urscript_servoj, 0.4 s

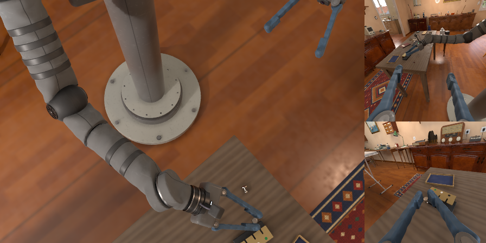R joints 38 5 -34 67 -130 42 -51, 733 70 67, 59 72 -37, 78 -63 2, 13. L joints -23 42 40 131 -98 87 -86, 379 309 229, 50 -77 -39, -87 -43 -25, 124. Camera 651 -96 904, -26 11 -96, 38 92 0
servoj([0.6707, 0.0942, -0.5948, 1.1650, -2.2728, 0.7342, -0.8969]) # right
rq_move(228) # right
servoj([-0.4076, 0.7368, 0.6979, 2.2851, -1.7191, 1.5221, -1.4952]) # left
rq_move(0) # left

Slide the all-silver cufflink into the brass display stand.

servoj([0.6627, 0.0810, -0.5774, 1.1463, -2.2471, 0.7075, -0.9064]) # right
rq_move(232) # right
